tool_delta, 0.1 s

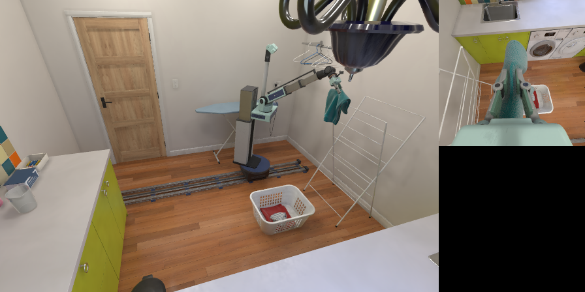R 1019 511 1736, 19 58 -80, -97 0 -23, 13. Base. Camera 1997, 1 52 85, 100 -1 0

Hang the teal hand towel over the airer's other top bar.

R500500499501500500495 B521520511
